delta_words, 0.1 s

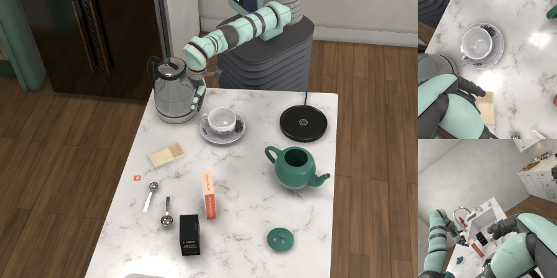R -244 1117 1728, 79 17 -59, -61 4 -80, 81, tips 13 -10 103, 18 89 104, 3 90 105. L -107 1264 1229, -26 70 -67, -15 -71 -68, 61, tips 13 11 103, 13 -89 104, 5 -37 63. Camera 1540, -4 75 65, 100 5 0

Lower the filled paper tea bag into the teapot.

R right 0 tipaway 0 L left 23 down 22 near 2 tipaway 8 ccw 6 tipleft 9 open 1t500500500i501500500m500500500
